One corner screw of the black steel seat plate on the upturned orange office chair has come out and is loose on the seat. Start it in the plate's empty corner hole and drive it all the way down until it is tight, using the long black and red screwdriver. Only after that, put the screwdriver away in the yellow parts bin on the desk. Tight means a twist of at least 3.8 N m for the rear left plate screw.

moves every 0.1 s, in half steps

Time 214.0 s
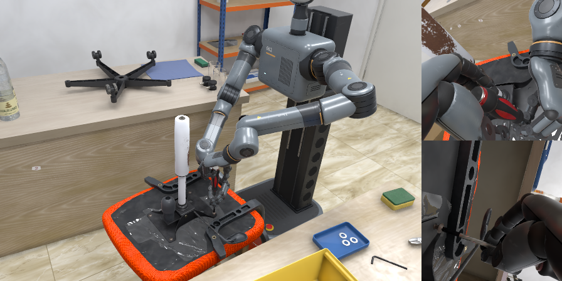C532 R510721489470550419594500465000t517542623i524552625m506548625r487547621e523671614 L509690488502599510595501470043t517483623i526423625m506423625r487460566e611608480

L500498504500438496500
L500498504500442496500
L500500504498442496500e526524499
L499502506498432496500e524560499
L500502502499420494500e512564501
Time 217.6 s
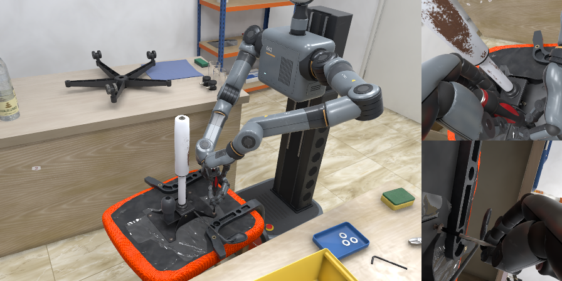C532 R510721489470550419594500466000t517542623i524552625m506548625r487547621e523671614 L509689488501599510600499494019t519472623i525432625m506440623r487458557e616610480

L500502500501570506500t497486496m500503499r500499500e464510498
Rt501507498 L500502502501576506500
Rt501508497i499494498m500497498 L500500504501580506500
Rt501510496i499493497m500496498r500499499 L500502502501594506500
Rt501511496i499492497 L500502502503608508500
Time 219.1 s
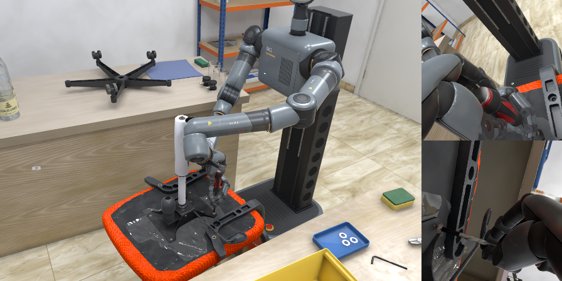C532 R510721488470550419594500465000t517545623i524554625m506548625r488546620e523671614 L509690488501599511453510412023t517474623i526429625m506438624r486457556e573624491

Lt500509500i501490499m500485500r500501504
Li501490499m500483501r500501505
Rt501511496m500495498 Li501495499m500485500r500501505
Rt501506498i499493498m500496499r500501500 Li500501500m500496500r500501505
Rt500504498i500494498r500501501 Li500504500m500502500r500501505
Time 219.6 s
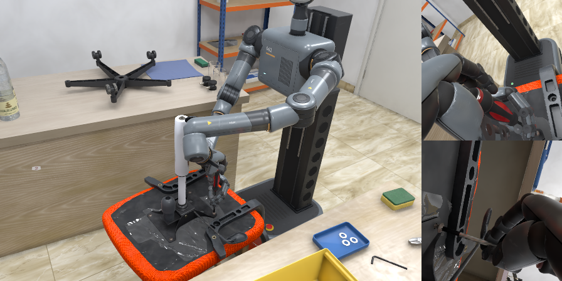C532 R510721489470550419594500465000t517544623i524553625m506548625r488546620e523671615 L509690488501599510453510412046t517482623i527420624m506419624r487458562e573624491

Rm500497498 Lr500501504
hold
L500498502500498500500
L500500500500462498500
Rt501505499i500496499m500502499r500504500 L502502500499414494500e569496462
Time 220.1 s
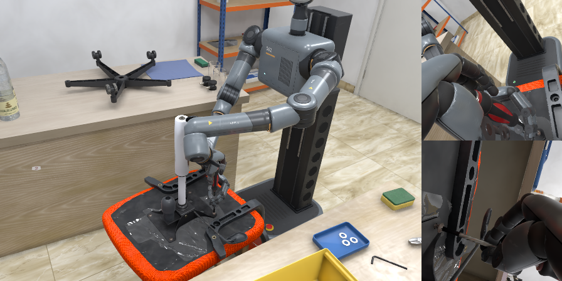C532 R510721489470550419594500465000t517542623i524552625m506548625r487547621e523671615 L509690488501599510463510408043t517483623i526423624m506423624r487459566e575624489

Rt501507498i500495498m500497499r500499500 L504500498499388490500
Rr500499500 L504498498499384490500
Rr500499500 L500498498499382490500e612472469
Rr500499499e498500502 L500498500499384490500
L502498502501396492500e588450486
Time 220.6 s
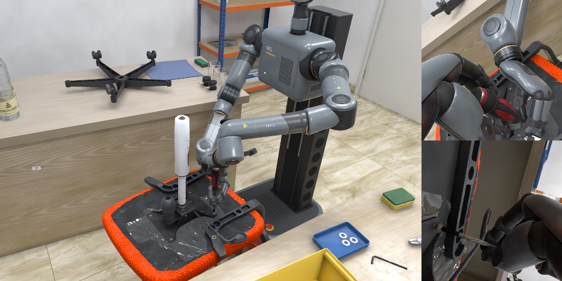C532 R510721489470550419594500466000t517543623i524553625m506548625r487547621e523671614 L509689488503600509563506422043t517483623i526423624m506423624r487459566e603618480

L502500502501410494500
Rt500503499i500496499m500502499r500504501 L498498498498418496500e544448499
Rt501506498i500495498m500497498r500501500 L500500500498428496500
Rt500503499i500496499m500502499r500504500 L500498502498436496500
Rt501506498i500494498m500496499r500499500 L502498504500440496500
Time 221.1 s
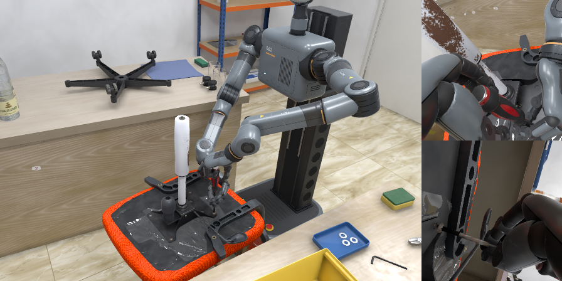C532 R510721489470550419594500466000t517543623i524553625m506549624r487549620e523671615 L509690488503599510599499484043t517483623i526423624m506423624r487459566e614607480

Rt500504499i500495499m500501500r500502500 L500500504500440496500e522522501
Rt501506498i500494498m500496499e498504502 L500502504498432496500e524556501
Rr500499500 L500502502497420494500e512564501
Rr500501500 L498498500497410492500t500497500i500503500m500503500
L498498502499398492500i500501500m500501500
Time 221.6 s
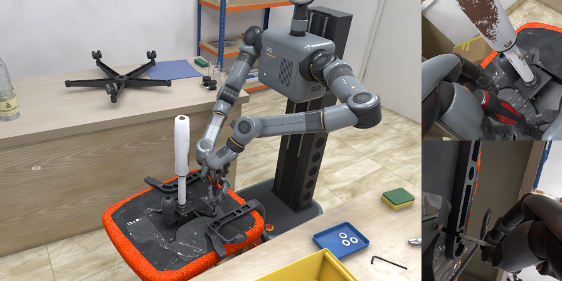C532 R510721489470550419594500466000t517542623i524552625m506548625r487549621e522672615 L509690488502599511586493550042t517483623i526424624m506423624r487459566e617618480

Rr500499500 L496498502497388490500t500501500
Rr500501500 L498500500497384488500t500496500i500504500m500504500
L498498502497398490500
Rr500500501 L500500504497442492500t500496500
Rr500501500 Lt500496500i500501500
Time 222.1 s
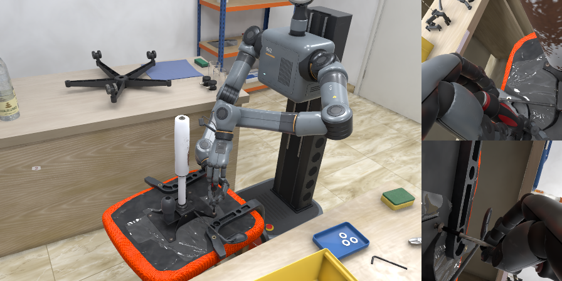C532 R510721489470550419594500465000t517542623i524552625m506548625r487551621e522672615 L508689488500599511515489598033t517478623i526428624m506428624r487459566e600629482

Rr500499500 Lt501490498i500503499m500504499r500500497
L502500500500500500500t501485497i500506499m500506498
Lt500502501i500499501m500499501r500501500
Rt501509497i499494497m500497498 Lt500507501i500498501m500497501r500500503
Rt501511496i499492497m500496498r500499500 Lt500505501i500497500m500501501
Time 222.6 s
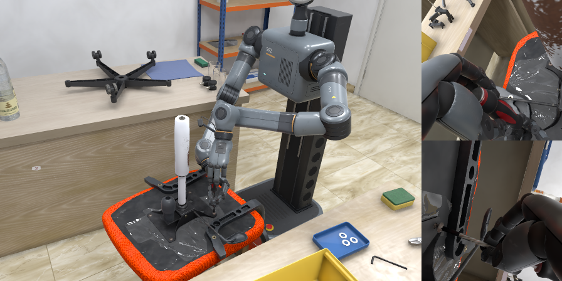C532 R510721488470550419594500466000t517542623i524552625m506548625r487550621e522672615 L509689488501599511514489598029t517475623i526429625m506430624r487460565e600629482

Rt501508498i500494498m500497499 L498500500500502500500i500498500m500509500
Rt501507498i500495498 L496500500500506500500t501495500i500502500m500501500
L496500502500510500500t501489498i500506499m500500499r500500497
L500500502500524502500t501485497i499508499m500500499
Rt501508497i499494498 L502502500501562506500t501488497m500502499r500500497e552474490
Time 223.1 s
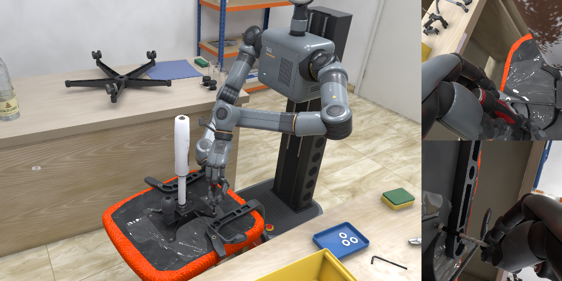C532 R510721489470550419594500465000t517542624i524553625m506548625r487549621e522672615 L508690488501599510524489596023t517472623i526431624m506433624r487459565e601628482

Rt501510497i499493498r500499500 L504502498503596510500t501492498r500500497
Rt501511496i499492497m500496498 L506502499503610510500t500491498i500506499m500503499r500500497
Rt501513495i499491496 L506500499501610510500t499490497i499507498r500500497e567450496
Rt502514494i499490496m500495497r500499499 L504500500503596510500t497490497r500500497
Rt502515494r500499499 L502500500503584510500t497488497i499509498m500505499e516448498
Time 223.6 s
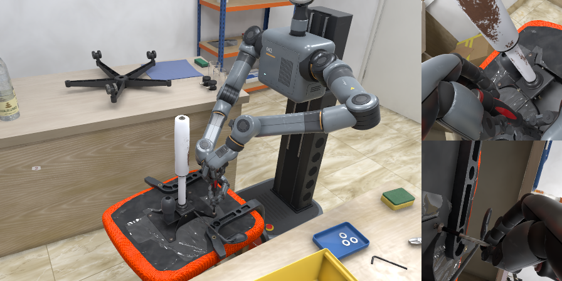C532 R510721489470550419594500465000t517543623i524552625m506547625r487548620e522672615 L509690488502599510592494539021t520470623i526431624m506434623r487459560e618617480

Re504494498 L502500498503578508500r500499497e494444499
L503500494501570508500
L500502496501564506500
L500502498501564506500t496488496m500503499r500499499
L500500502501568506500
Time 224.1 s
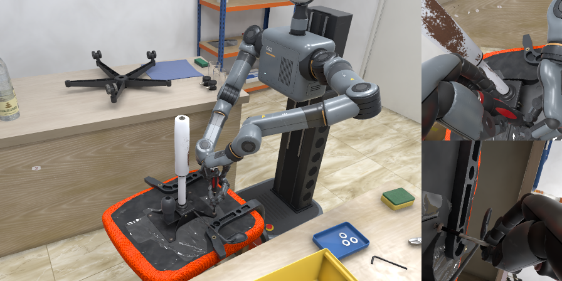C532 R510721488470550419594500465000t517543623i524553625m506547625r487547620e523671614 L509690488501600510597501476020t520471623i525431624m506435623r487458557e615609480

L500500502501574506500
L500500502503580506500
L500502502503592506500e431542506
Re498502502 L500502502503606508500t495488496
L500500504503614508500
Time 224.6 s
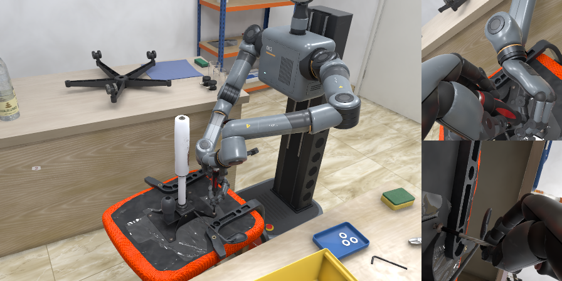C532 R510721488470550419594500465000t517544623i524553625m506547625r487547620e523671614 L509690488500599510550509414020t519471623i525431624m506435623r486458557e600619481

L500500504501616508500e385526533
Rt501512495i499490496r500501500 L500500502499614508500
Rt501510497i499492497m500496498 L500500502499612508500t497490497i500507499
Rt501511496i499491497 L500500502502582504500t499496499i500503500m500502500
Rt502513495i499490496m500495497 L500500502500540500500t501500500i500500499m500499500
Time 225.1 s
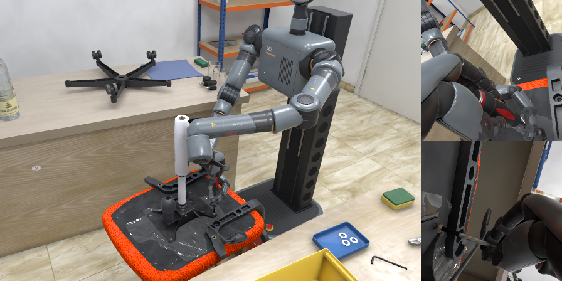C532 R510721489470550419594500465000t517543623i524553625m506548625r487548620e523671614 L509690488500599511458510410021t517470623i526431625m506434624r486458557e575624490

Rt501512495i499490496r500501501 L502500500498510500500t500501500i500499500
Rt501513495 L502500500498494498500t499502500i500499500m500498500
Ri499489495 L500500500498458496500t499503500i500499500m500497500e528494481
Rt501512495i499490496r500499500 L500502500499414492500t500506500i500497500m500495500
Rt501507497i499493497m500497498 L502500498499390490500t500510501i501492500m500490501r500501505e598488455
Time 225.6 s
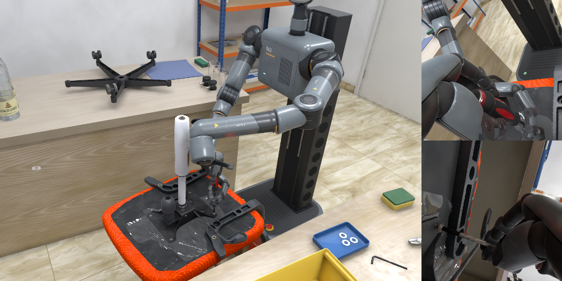C532 R510722489470550419594500465000t517544623i524553625m506548625r487549621e523672615 L509690488501599510485510402028t517474623i526428625m506430623r486458557e581624487

Rt501508497 L502498498499386490500m500490501r500502506
Rt501505498i500494498m500497499 L500498500499384490500t499506500i500497500m500494501r500502507
L498498502499384490500i500501500m500499500r500501505e605456478
L498498502501396492500
L500498502500412496500r500500502
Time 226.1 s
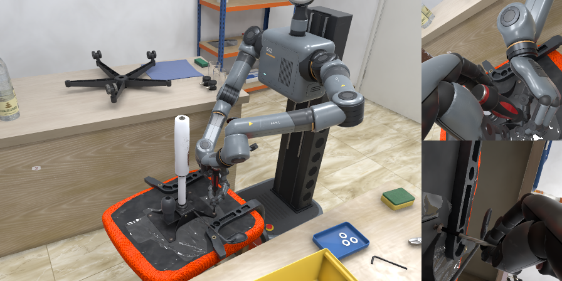C532 R510721489470550419594500465000t517542623i524552625m506547625r487548620e522672615 L509690488503599510577504437044t517483623i526423625m506422624r487460565e607615480

L500498502498424496500m500501500e540452499
L500498502498430496500
L500496502500434496500
L502500504500438496500
L499500506498440496500e522524501
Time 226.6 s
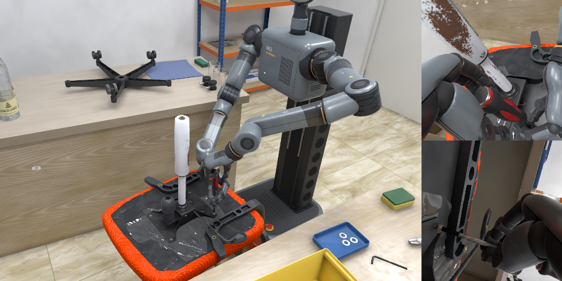C532 R510721489470550419594500466000t517542623i524552625m506547625r487548620e523671614 L509690488502599511600499491043t517483623i526423625m506423624r487460566e615606480

Re496506504 L497500506498432496500e524556501
L498500502499420494500e510564501
L498498500499412494500
L498500502497400492500t500495500i500503500m500502500
L498498502497390490500t500497500m500503500
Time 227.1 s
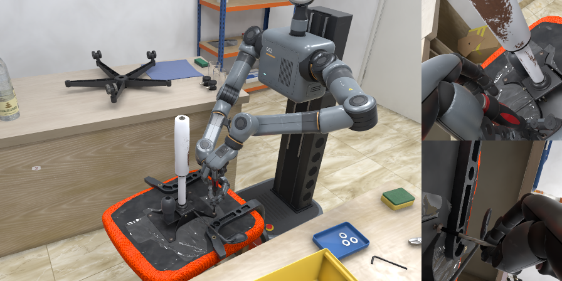C532 R510721489470550419594500466000t517542623i524552625m506547625r487548620e522672615 L509690488501599511574492567042t517482623i526423625m506424624r487460566e614620480

L498498502497386488500i500502500m500501500
L498498502497400490500t501492499i500504499m500504499r500500498
L500498504497442494500t501487498i499507499m500506499r500500497
Rt501507498 L502500502498480496500t501485497i499507499m500507498r500500497
Rt501509497 Lt500504501i500499501m500499501r500500499
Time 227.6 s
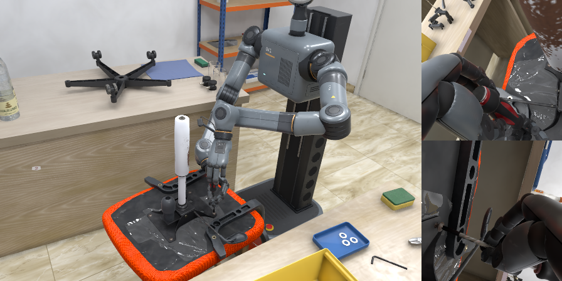C532 R509721489470550419594500465000t517542623i524552625m506547625r487548620e522672615 L508690488501599510514490598024t517472622i526430624m506431623r487460564e599629482

Rt501511496i499493497m500497498 Lt500508502r500500503
Rt501513496i499492497m500496498r500499500 L498500502t500506501m500501501
Rt501510497i499493497m500497498 L494500503500504500500m500509500
Rt501506498i500495498 L494500503500506500500t500496500i500502500m500501500
Rm500498499 L496500502500510500500t501490498i500506499m500500499r500500499
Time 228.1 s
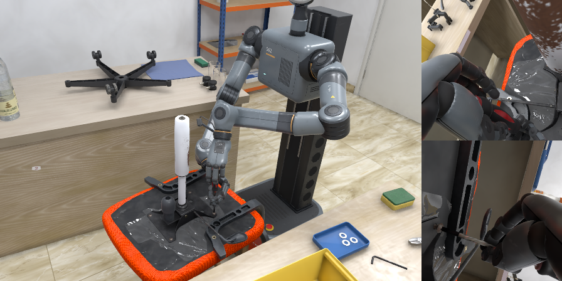C532 R510721489470550419594500466000t517543623i524553625m506547625r487547620e522672615 L508689488501599510516490598030t517478623i526428625m506434624r487460567e599629482

L500502500500524502500t501484497i499509498m500501498r500500497e519482494
L504502498501562506500t501484496i499508498m500505498
Rt501507498i499494498 L506500499503596508500t500488497i500505499m500507498r500500497
Rt501509497i499492497m500497498 L508500499503610510500i500505499m500508498r500500497
Rt501511497i499491497m500496498 L508500499503608512500m500509498r500500497
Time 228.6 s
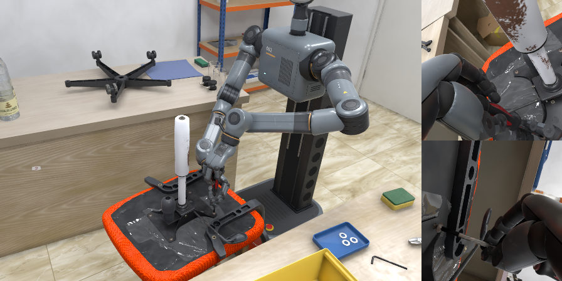C532 R510721488470550419594500466000t517543623i524553625m506548625r487547620e523671614 L508690488502599511571491569018t520469622i525436623m506431624r487460563e612622480

Rt501512496r500499500 L506500499503598510500t496491498r500500497e542456499
Rt501513495i499490496m500495497e502496500 L504500498501586510500r500500497e516442498
Rt501514494i499488495e500502502 L502502496501576508500e496440500
Rr500499499 L503502494501570506500t494490497m500507498r500499498
L503500494503564506500
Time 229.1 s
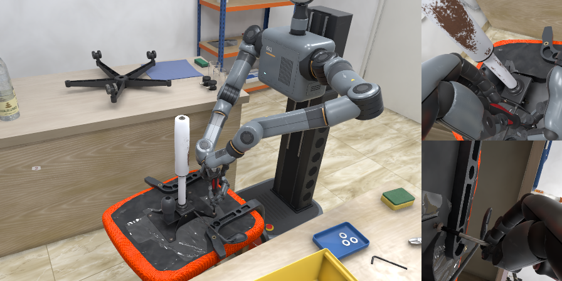C532 R510721488470550419594500465000t517544623i524554625m506547625r488546620e523671614 L509690488502600510600498499018t521469623i525437623m506432624r487459558e616609480

L502500498503564506500
L500502500501568506500t493490497r500499499
L500502502501576506500
Rr500501500 L500500502501580506500
L500500502503592506500
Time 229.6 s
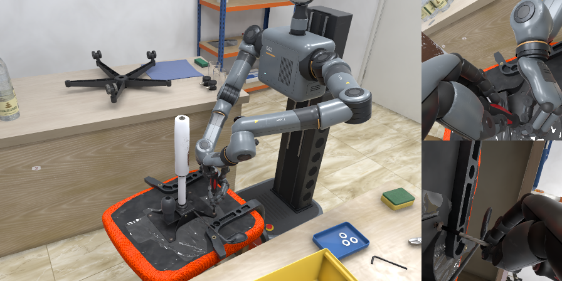C532 R509721488470550419594500465000t517544623i524554625m506547625r488546620e523671614 L509690488501600510583505445018t520469623i525437623m506432624r487458557e608614480

L500502502503606508500e408546513
Ri499489496 L498502502503612510500t493490497i500501500r500499499
L498500502501616510500
L500500502501616508500e384516541
L500500504501614508500t494492497m500506498
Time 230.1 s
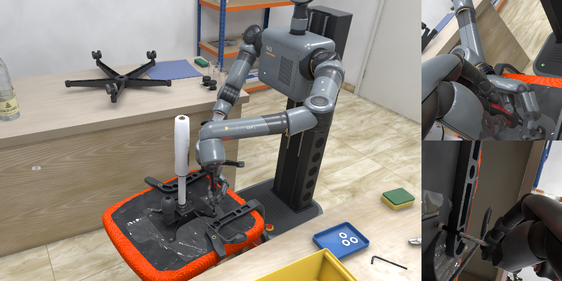C532 R509721489470550419594500465000t517544623i524553625m506547625r487547620e523671614 L509690488500599511489511401018t519469623i525437624m506432624r486457556e582623486

L500498502500582504500t498497499i500501500m500503499
L500500502498540502500t501500500i500499500m500501500
L502500500498510500500t501501500m500499500
L502500500500494498500t499502500i500498500m500498500
L500502500498458496500t499503500i500498500m500498500
